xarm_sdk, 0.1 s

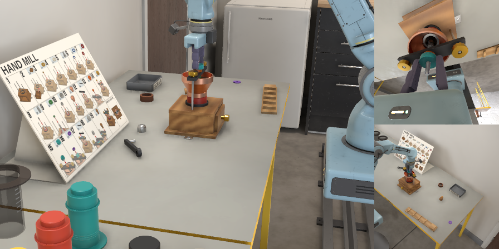R 558 -17 954, 0 0 -100, -12 -99 0, 31. Base. Camera 230 1432 1312, 23 -91 -35, -97 -25 2
arm.set_servo_cartesian([558.2, -17.4, 953.8, -179.8, 0.0, -6.6])
arm.set_gripper_position(364)
base.move(0.0, 0.0, 0.0)

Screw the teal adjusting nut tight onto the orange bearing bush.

arm.set_servo_cartesian([559.6, -17.6, 953.8, -179.8, 0.1, -6.5])
arm.set_gripper_position(517)
base.move(0.0, 0.1, 0.0)
